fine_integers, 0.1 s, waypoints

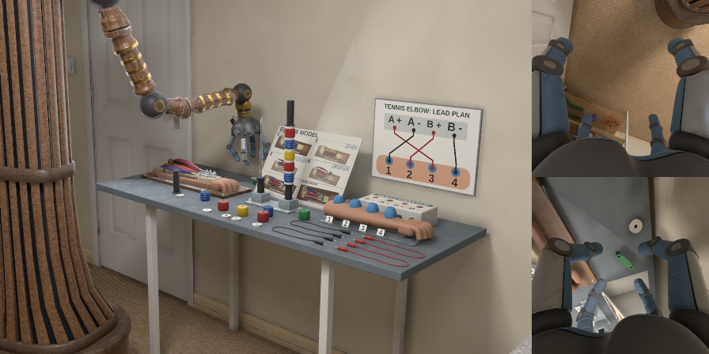R 619 -576 117, 13 -8 -99, 16 -98 10, 90, tips 0 -55 179, 55 0 179, 0 54 179, -55 0 179. L 464 520 199, 9 -7 -99, -64 -77 -1, 195, tips 0 110 179, 110 0 179, 0 -110 179, -110 0 179. Base. Camera -1962 -1677 706, 90 36 -23, 37 -93 1
61934,-57618,11688,30306,2612,1854,8963,0,-5494,17873,5515,5,17867,24,5429,17868,-5531,-27,17861,46353,51972,19893,29183,-10657,1718,19540,0,10978,17881,10985,1,17877,-1,-10985,17878,-10986,1,17877,0,0,0

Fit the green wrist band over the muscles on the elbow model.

61972,-61268,8846,31319,2238,-4,8995,0,-5462,17870,5521,1,17851,21,5476,17929,-5571,-27,17866,46282,51993,19896,29186,-10656,1728,19540,0,10979,17881,10986,1,17877,-1,-10986,17877,-10987,1,17877,5,9,0
